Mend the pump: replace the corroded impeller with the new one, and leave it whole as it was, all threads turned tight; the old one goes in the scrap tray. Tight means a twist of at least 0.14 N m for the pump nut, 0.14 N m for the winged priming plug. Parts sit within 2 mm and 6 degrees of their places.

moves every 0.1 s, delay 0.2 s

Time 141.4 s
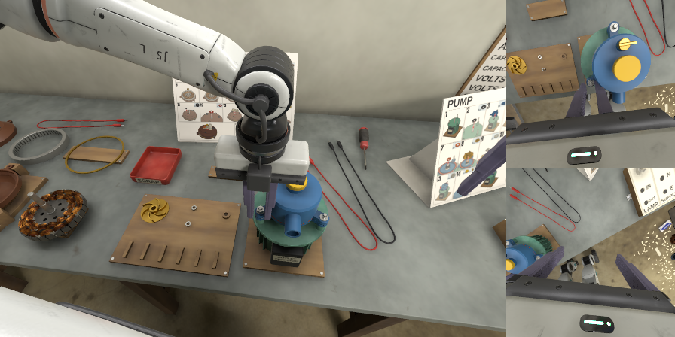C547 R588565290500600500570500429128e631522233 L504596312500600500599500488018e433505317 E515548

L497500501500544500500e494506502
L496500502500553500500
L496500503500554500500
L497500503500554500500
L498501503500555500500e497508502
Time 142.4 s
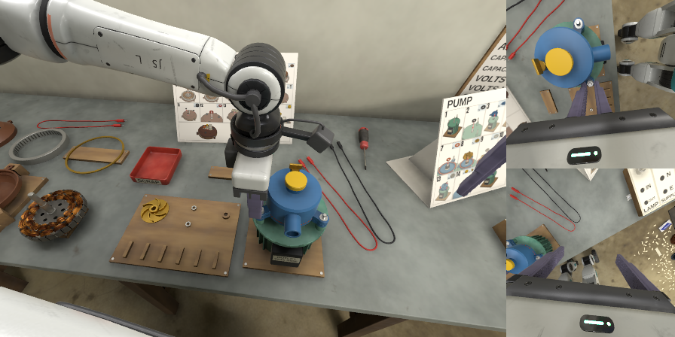C547 R588565290500600500570500429128e631522233 L502597315500600500464500407018e428515320 E515548

L500500501501510500500
hold
L500500500500496500500
L500500499500477500500
L499500497499456500500
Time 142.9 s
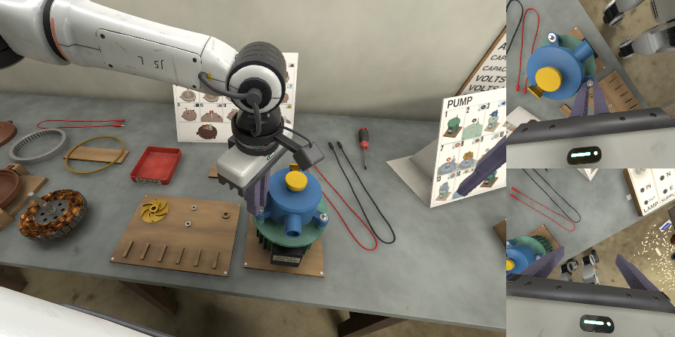C547 R588565290500600500570500429128e631522233 L502596316500600501445501416012e428515320 E515548

L500500496499447500500
L501500496500445500500e503491498
L501500496500446500500e504488497
L502500497500446500500e504489497
L503500497500445500500
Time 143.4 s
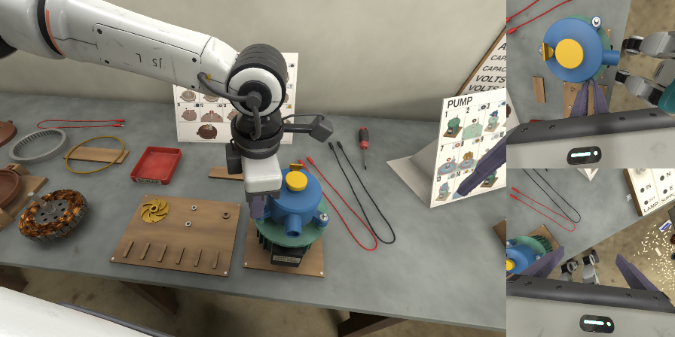C547 R588565290500600500570500429128e631522233 L502597314500600500532500405012e429511319 E515548

L504500498500445499500
L504500498500446499500
L504500499500450500510e507489497
L503500500500469500506
hold
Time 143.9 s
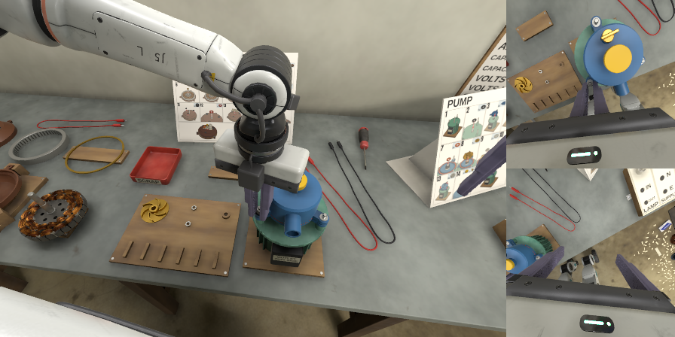C547 R588565290500600500570500429128e631522233 L504596312500600500599500484012e432506317 E515548

hold
L501500501500504500500
L500500501500523500500
L497500501500544500500
L496500502500553500500
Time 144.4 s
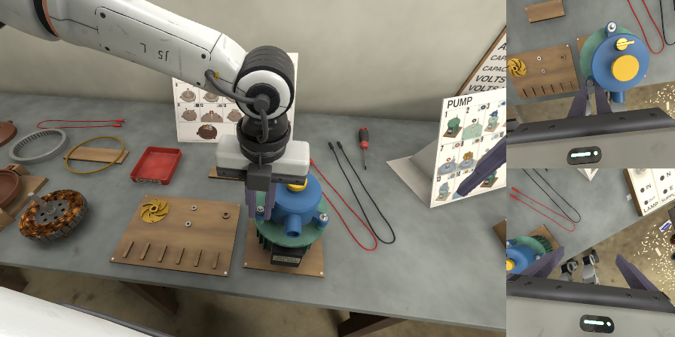C547 R588565290500600500570500429128e631522233 L503596312500600500593500464018e432506317 E515548

L496501502500554500500
L498500503500554500500e495508502
L498500504500555500500
L499500504500555500500
L499500504500554500500e498505501
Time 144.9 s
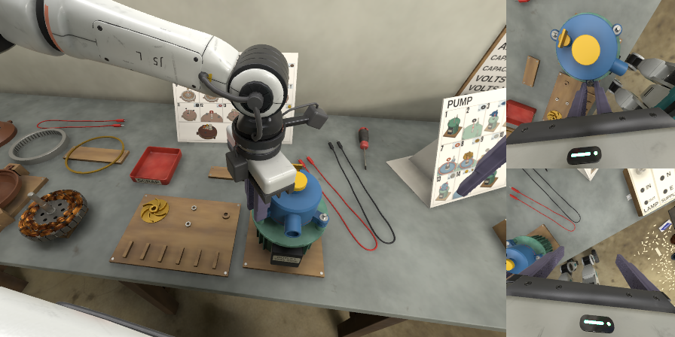C547 R588565290500600500570500429128e631522233 L502596314500600500525500403018e429512319 E515548

L501500504500554500500
L502500504500550500482
L501500502500531500500
L500500501500511500500
hold
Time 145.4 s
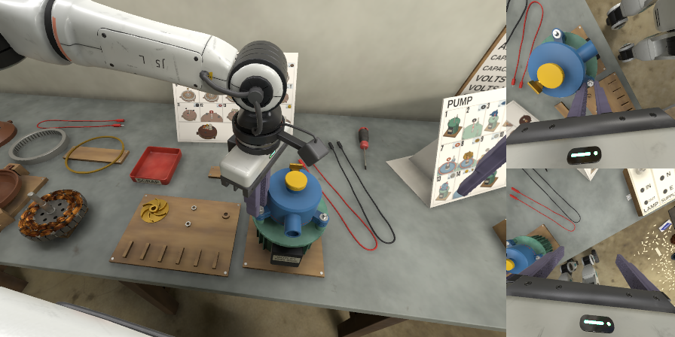C547 R588565290500600500570500429128e631522233 L502596316500600500440500420018e428515320 E515548

hold
hold
L501500500500496500500
L500500499500477500500
L499500497500456500500
L500500496500446500500e501489497
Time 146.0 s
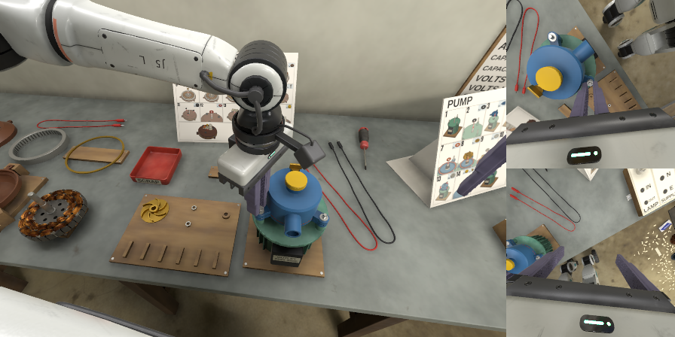C547 R588565290500600500570500429128e631522233 L502596316500600500445500416012e429515320 E515548

L501500496500445500500
L502500496500446500500
L502500497500446500500
L503500497500446499500
L504500498501445500500e506488497
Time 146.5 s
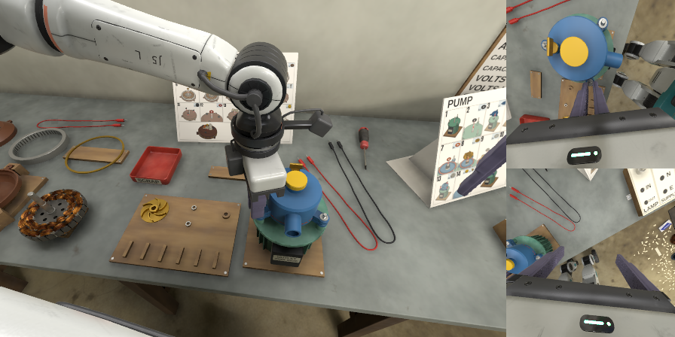C547 R588564290500600500570500429128e631522233 L502596313500600500542500409012e430510318 E515548

L504500499500445500500e507488497
L504500499500450500500e507490497
L503500500501469500500
hold
L501500501500499500500
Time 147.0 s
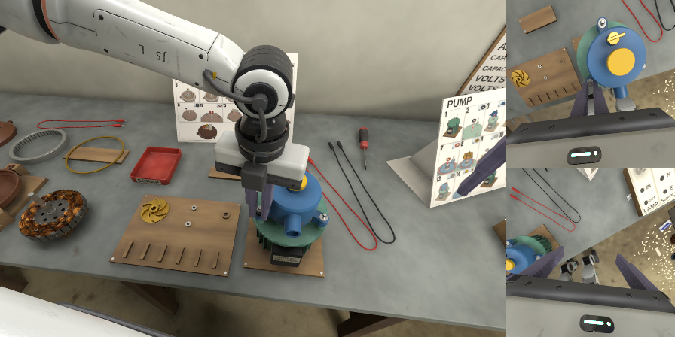C547 R588565290500600500570500429128e631522233 L504596312500600500599500484012e433505317 E515548

hold
hold
L501500501500500499510
L501500501500500500506
hold
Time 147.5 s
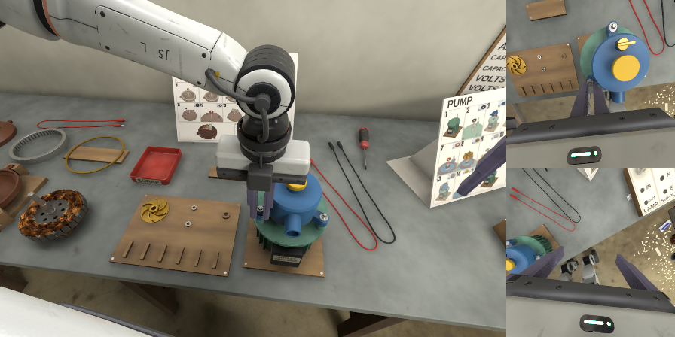C547 R588565290500600500570500429128e631522233 L504596312500600500599500488012e433505317 E515548

hold
L501500500501504499500
L500500501501524499500
L497501501500544500500
L496501502500553500500
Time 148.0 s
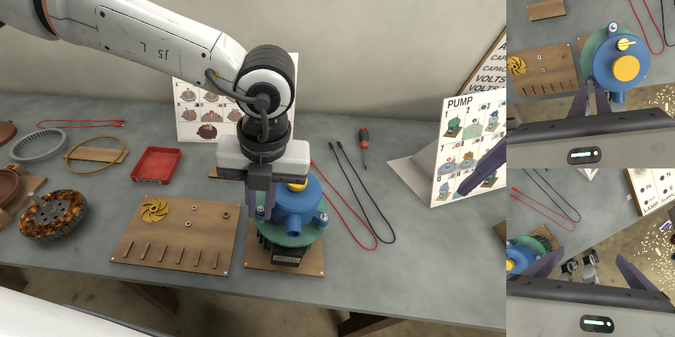C547 R588565290500600500570500429128e631522233 L504596312500600501596500472018e432506317 E515548

L496500503500554500500e495508502
L497500503500554501500e496506502
L498500503500554501500
L499500504500555500500
L500500504500555500500
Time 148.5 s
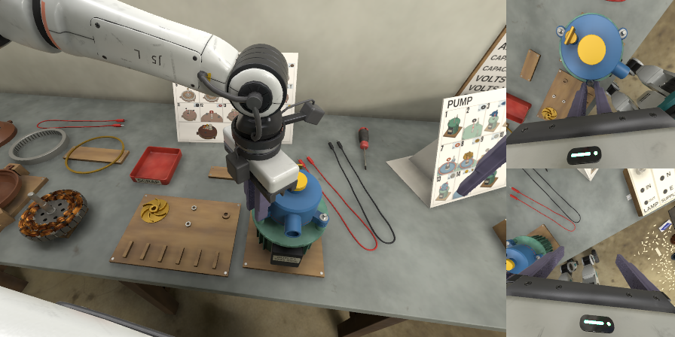C547 R588565290500600500570500429128e631522233 L502596314500600500536500407018e429511319 E515548

L501500504500554500500e500505501
L501500504500550500482
L501500502500531500500
L501500501500511500500
hold
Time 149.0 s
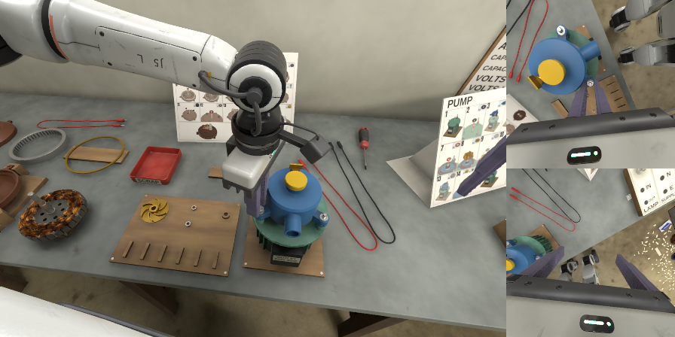C547 R588565290500600500570500429128e631522233 L502596316500600500441500420018e428515320 E515548

hold
hold
L500500500500495500500
L500500499500476500500
L499500497500456500500
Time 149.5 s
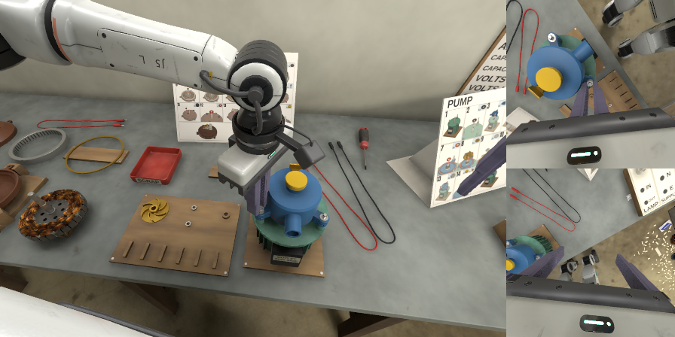C547 R588565290500600500570500429128e631522233 L502596316500600500441500419012e428515320 E515548

L500500496500447500500
L500500496500445500500e502489497
L501500496500446500500
L502500497500446500500
L503500497500446500500
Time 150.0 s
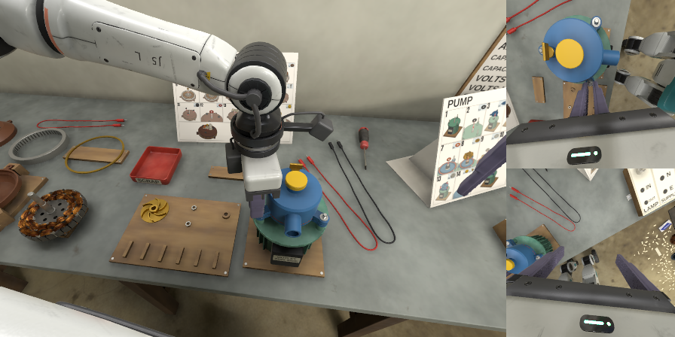C547 R588565290500600500570500429128e631522233 L502596313500600500542500409012e429511319 E515548

L504500498500446500500e506489497
L504500498501445500500
L504500499501449500510
L503500500500469500506
L501500500500490500500
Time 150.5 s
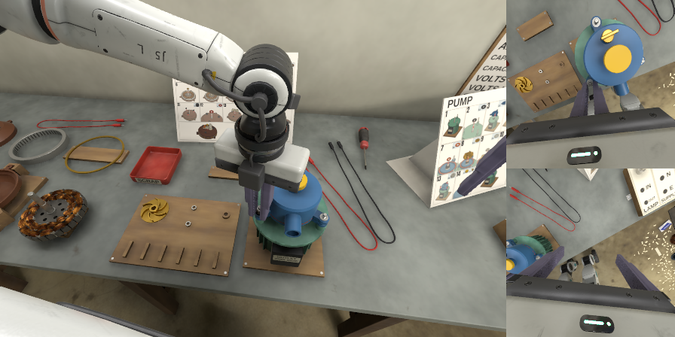C547 R588565290500600500570500429128e631522233 L504596312500600500598500478012e432506317 E515548

hold
L501500501500504500500
L499500501500523500500
L497500501500544500500
L496500502500553500500e494507502
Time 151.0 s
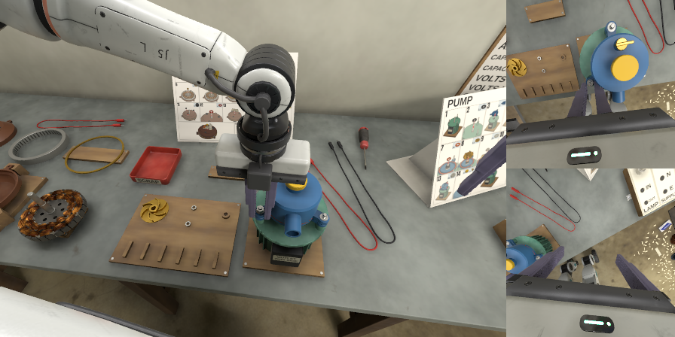C547 R588565290500600500570500429128e631522233 L504596312500600500596500473018e432506317 E515548

L496500502500554500500
L497500503500555500500
L498501504500555500500
L499500504500554500500
L500500504500554500500e498507502
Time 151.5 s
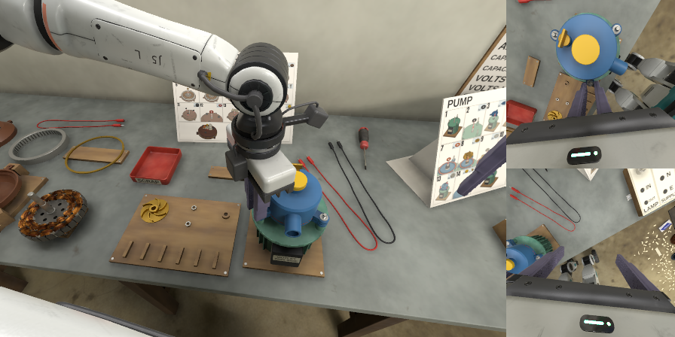C547 R588565290500600500570500429128e631522233 L502596314500600500525500403018e429512319 E515548

L501500504500554500500e500504501
L501500504500550500482
L501500502500531500500
L500500501500511500500
hold
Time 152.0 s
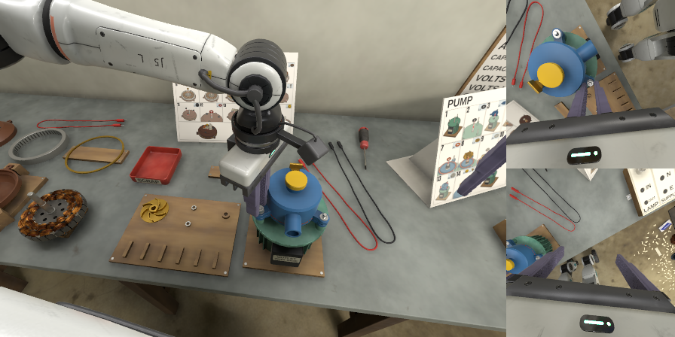C547 R588565290500600500570500429128e631522233 L502596316500600500440500420012e428515320 E515548

L500500500500496500500
L500500499500476500500
L499500497500456500500
L499500497500447500500e502489497
L500500496500445500500
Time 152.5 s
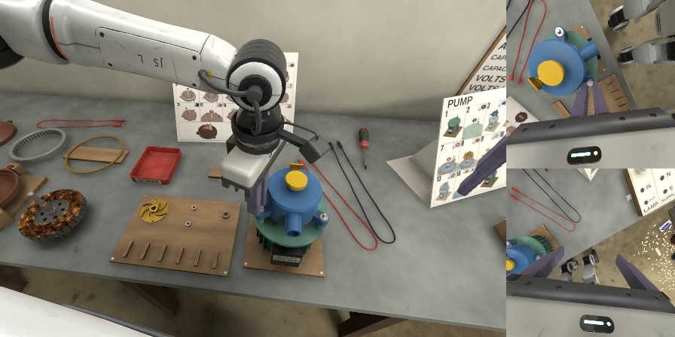C547 R588564290500600500570500429128e631522233 L502596315500600500470500405012e428514319 E515548

L501500496500445500500
L502500497500446500500
L503500497500446500500
L503500498500446500500e507489497
L504500498500446500500
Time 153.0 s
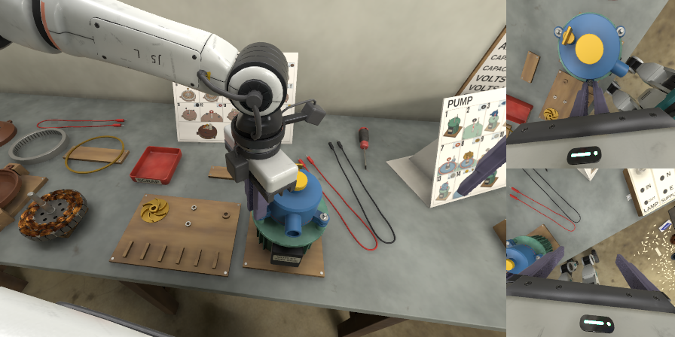C547 R588565290500600500570500429128e631522233 L502596313500600500568500427012e430509318 E515548

L504500499500449500510
L503500500500468500506
hold
hold
hold
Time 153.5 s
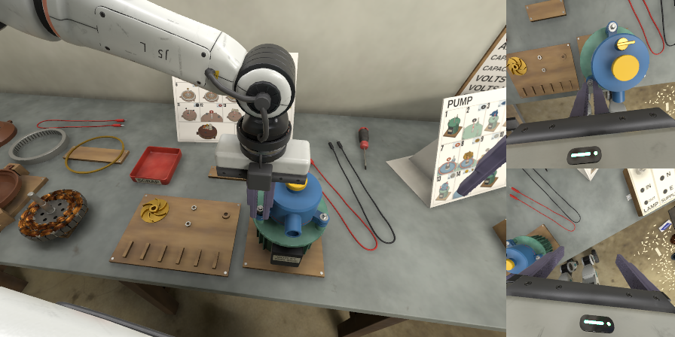C547 R588565290500600500570500429128e631522233 L504596312500600500599500488013e433505317 E515548

hold
L500501500500504500500
L498501500500523500500
L497500501500544500500
L496500502500553500500e493508502
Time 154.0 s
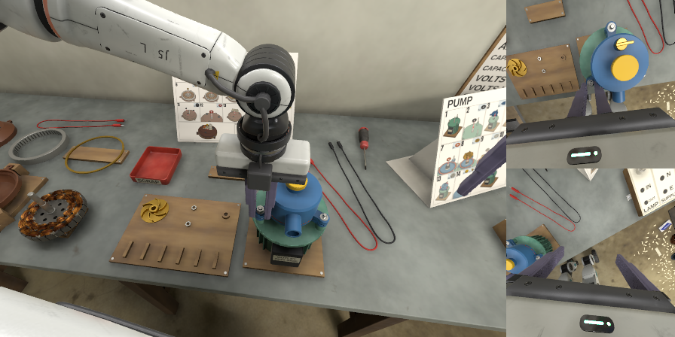C547 R588565290500600500570500429128e631522233 L504596312500600500596500472018e432506317 E515548

L496500502500554500500e494507502
L497500503500554500500e495508502
L498500503500554500500
L499500504500554500500
L500500504500555500500
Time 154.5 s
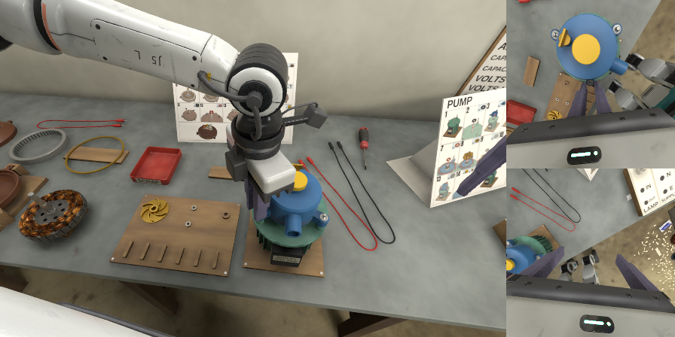C547 R588565290500600500570500429128e631522233 L502596314500600500516500401018e429511319 E515548

L501500504500555500500e500507502
L501500504500550500482e501504501
L501500503500531500500
hold
L501500501501501500500
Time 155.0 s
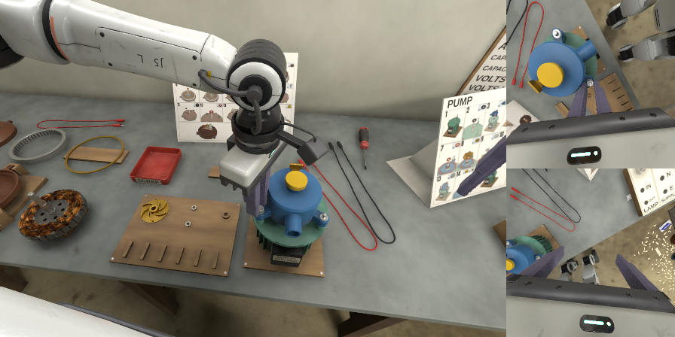C547 R588565290500600500570500429128e631522233 L502596316500600500441500420012e428515320 E515548

L500500500501496500500
L500500499500477500500
L499500497500456500500
L500500496500447500500
L500500496500445500500e502491498
